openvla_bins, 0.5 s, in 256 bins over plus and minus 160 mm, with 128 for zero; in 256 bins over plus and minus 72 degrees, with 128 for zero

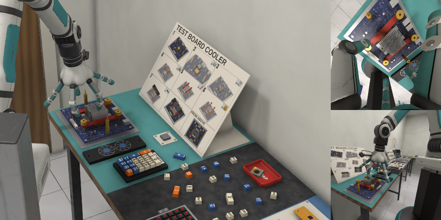R -265 -26 1783, 11 81 58, 40 50 -77, 109, tips 0 -67 147, 113 -37 129, 36 49 147, -35 49 147, -111 -36 131. Base. Camera 1085, 4 -83 -56

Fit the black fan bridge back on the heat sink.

165 158 99 127 121 131 130 128 138 128 128 128 128 123 122 128 133 121 128 128 128 128 128 128 128
